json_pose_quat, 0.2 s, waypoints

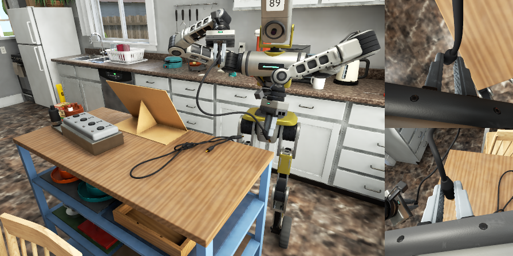R 457 -141 1322, 75 21 -63, 27 -96 0, 17. L 477 66 1060, 30 -7 -95, -74 -65 -18, 17. Base. Camera 1364 180 1471, -82 -40 -41, -42 91 -3
{"right": {"position": [0.457, -0.141, 1.322], "rotation": [0.060, -0.894, -0.122, -0.426], "gripper": 0.017}, "left": {"position": [0.477, 0.066, 1.060], "rotation": [0.033, -0.895, 0.419, -0.150], "gripper": 0.017}, "base": [0.000, 0.000, 0.000]}

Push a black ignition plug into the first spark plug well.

{"right": {"position": [0.484, -0.138, 1.280], "rotation": [0.056, -0.892, -0.107, -0.435], "gripper": 0.000}, "left": {"position": [0.471, 0.090, 1.143], "rotation": [0.006, -0.929, 0.306, -0.209], "gripper": 0.000}}
